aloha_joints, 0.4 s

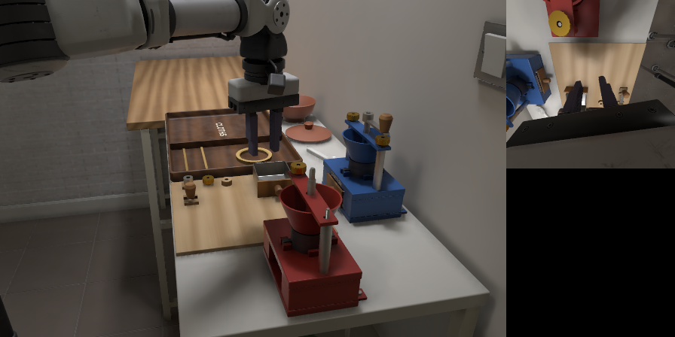R joints 36 109 -94 90 -72 86 114, 781 94 1022, 1 0 -100, -88 -48 0, 31. Torso joints 663. Camera 810 -624 1328, -6 90 -44, 100 6 -1
[0.630, 1.896, -1.634, 1.576, -1.250, 1.507, 1.998, 0.28, 0.663]

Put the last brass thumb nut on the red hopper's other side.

[0.572, 1.836, -1.606, 1.731, -1.321, 1.491, 1.492, 0.28, 0.663]
